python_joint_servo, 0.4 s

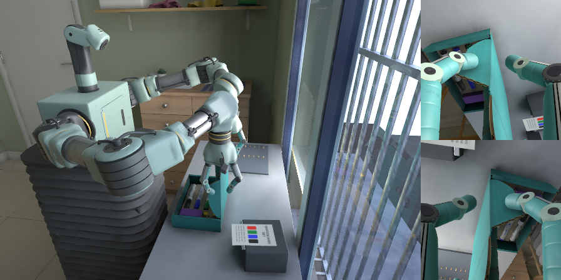R joints 101 38 -88 101 -120 119 40, 495 -183 165, 0 0 -100, -96 28 0, 40, tips 0 -28 146, 26 13 147, -23 13 146. L joints 106 15 -96 90 -110 108 55, 498 22 164, 0 1 -100, 96 27 0, 39, tips 0 28 147, 25 -12 147, -22 -14 146. Torso joints 263. Base. Camera 573 -820 626, -14 89 -44, 99 15 -2
right.servo_j([1.760, 0.658, -1.540, 1.761, -2.101, 2.075, 0.700])
right.gripper.move(0.040)
right.move_thumb(0.000, -0.028, 0.146)
right.move_index(0.026, 0.013, 0.147)
right.move_middle(-0.023, 0.013, 0.146)
left.servo_j([1.843, 0.259, -1.668, 1.569, -1.915, 1.882, 0.964])
left.gripper.move(0.039)
left.move_thumb(0.000, 0.028, 0.147)
left.move_index(0.025, -0.012, 0.147)
left.move_middle(-0.022, -0.014, 0.146)
torso.move(0.263)
base.move(0.000, 0.000, 0.000)

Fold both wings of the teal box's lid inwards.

right.servo_j([1.748, 0.621, -1.521, 1.763, -2.109, 2.085, 0.806])
right.move_index(0.019, 0.019, 0.146)
right.move_middle(-0.027, 0.010, 0.146)
left.servo_j([1.837, 0.219, -1.658, 1.546, -1.920, 1.889, 1.057])
left.gripper.move(0.042)
left.move_index(0.020, -0.021, 0.147)
left.move_middle(-0.028, -0.008, 0.146)
